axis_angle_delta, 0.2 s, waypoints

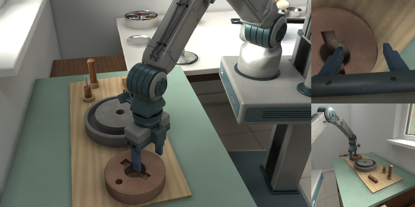R 462 441 51, 0 0 -100, -68 -73 0, 70. Camera 450 1011 602, -1 -83 -56, -100 2 0

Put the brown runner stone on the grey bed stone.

position: 0.0 0.0 -2.5; rotation: -0.38 -0.22 0.90 0.7
